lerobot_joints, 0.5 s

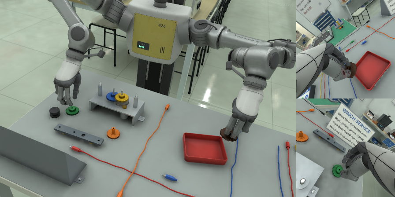R joints 120 60 -122 121 64 -52 101, 656 -165 61, -1 0 -100, 100 -10 -1, 24, tips 15 30 134, 25 70 135, 7 71 136, -11 44 71. L joints 67 83 -49 108 78 -70 38, 673 403 128, 0 0 -100, -100 10 0, 9, tips 16 -37 134, 26 -63 136, 7 -61 135, -11 -46 63. Torso joints 494. Camera 1286 244 648, -78 -15 -61, -27 96 11
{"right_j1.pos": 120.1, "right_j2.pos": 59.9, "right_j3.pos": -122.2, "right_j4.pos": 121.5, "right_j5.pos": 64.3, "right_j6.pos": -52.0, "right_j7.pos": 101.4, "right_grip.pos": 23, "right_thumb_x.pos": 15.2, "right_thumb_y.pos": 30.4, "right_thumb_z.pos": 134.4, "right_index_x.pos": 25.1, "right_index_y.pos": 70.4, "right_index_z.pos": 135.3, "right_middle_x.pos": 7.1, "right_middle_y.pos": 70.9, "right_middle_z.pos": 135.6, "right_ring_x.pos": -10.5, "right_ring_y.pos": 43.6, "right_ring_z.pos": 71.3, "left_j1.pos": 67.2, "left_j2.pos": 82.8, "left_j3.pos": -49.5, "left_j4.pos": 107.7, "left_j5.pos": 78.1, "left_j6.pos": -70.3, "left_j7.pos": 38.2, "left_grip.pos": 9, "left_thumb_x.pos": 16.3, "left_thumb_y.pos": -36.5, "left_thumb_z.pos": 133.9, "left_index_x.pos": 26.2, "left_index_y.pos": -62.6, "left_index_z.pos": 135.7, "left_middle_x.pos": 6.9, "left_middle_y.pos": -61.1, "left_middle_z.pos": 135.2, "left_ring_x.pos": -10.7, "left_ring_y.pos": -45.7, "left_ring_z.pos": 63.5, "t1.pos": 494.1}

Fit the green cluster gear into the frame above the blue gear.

{"right_j1.pos": 118.6, "right_j2.pos": 59.7, "right_j3.pos": -122.2, "right_j4.pos": 121.6, "right_j5.pos": 62.2, "right_j6.pos": -52.0, "right_j7.pos": 102.9, "right_grip.pos": 23, "right_thumb_x.pos": 15.5, "right_thumb_y.pos": 30.4, "right_thumb_z.pos": 134.5, "right_index_x.pos": 25.1, "right_index_y.pos": 70.4, "right_index_z.pos": 135.3, "right_middle_x.pos": 7.0, "right_middle_y.pos": 71.4, "right_middle_z.pos": 135.6, "right_ring_x.pos": -10.5, "right_ring_y.pos": 43.8, "right_ring_z.pos": 70.6, "left_j1.pos": 67.2, "left_j2.pos": 82.8, "left_j3.pos": -49.5, "left_j4.pos": 107.6, "left_j5.pos": 78.1, "left_j6.pos": -70.4, "left_j7.pos": 38.1, "left_grip.pos": 0, "left_thumb_x.pos": 19.2, "left_thumb_y.pos": -42.5, "left_thumb_z.pos": 132.2, "left_index_x.pos": 25.2, "left_index_y.pos": -57.8, "left_index_z.pos": 134.2, "left_middle_x.pos": 6.7, "left_middle_y.pos": -59.4, "left_middle_z.pos": 134.7, "left_ring_x.pos": -10.7, "left_ring_y.pos": -45.7, "left_ring_z.pos": 63.4, "t1.pos": 494.0}
